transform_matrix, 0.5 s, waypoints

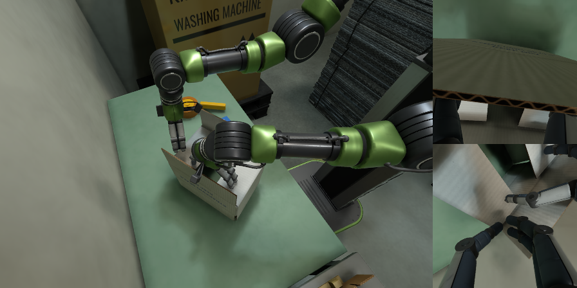R 715 -178 1043, 18 53 -83, 3 84 54, 5, tips 0 -12 146, 12 10 147, -12 11 146. L 644 -74 1002, -4 -2 -100, 62 -78 0, 126, tips 0 72 146, 12 -71 147, -12 -71 147. Base. Camera 700 182 1553, -16 -53 -84, -93 36 -5
right matrix: -0.984 0.026 0.175 0.715 0.117 0.840 0.531 -0.178 -0.133 0.543 -0.829 1.043; gripper: 0.005; thumb: 0.000 -0.012 0.146; index: 0.012 0.010 0.147; middle: -0.012 0.011 0.146
left matrix: 0.781 0.623 -0.036 0.644 0.623 -0.782 -0.025 -0.074 -0.043 -0.003 -0.999 1.002; gripper: 0.126; thumb: 0.000 0.072 0.146; index: 0.012 -0.071 0.147; middle: -0.012 -0.071 0.147
base: 0.000 0.000 0.000

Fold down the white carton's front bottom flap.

right matrix: -0.979 -0.079 0.189 0.710 0.041 0.830 0.556 -0.199 -0.201 0.552 -0.809 1.093; middle: -0.012 0.010 0.147
left matrix: 0.797 0.599 0.082 0.645 0.595 -0.801 0.068 -0.080 0.106 -0.005 -0.994 0.993; thumb: 0.000 0.109 0.120; index: 0.012 -0.106 0.124; middle: -0.012 -0.101 0.129
